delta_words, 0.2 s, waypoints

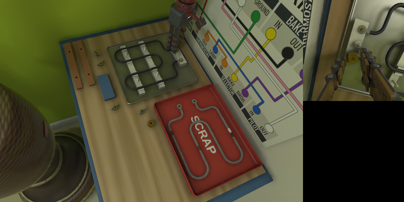R 138 587 556, 0 100 0, -75 0 -67, 30. Camera 651, 6 89 44, 100 -7 0

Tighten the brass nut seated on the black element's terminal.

R up 1 ccw 3 close 13
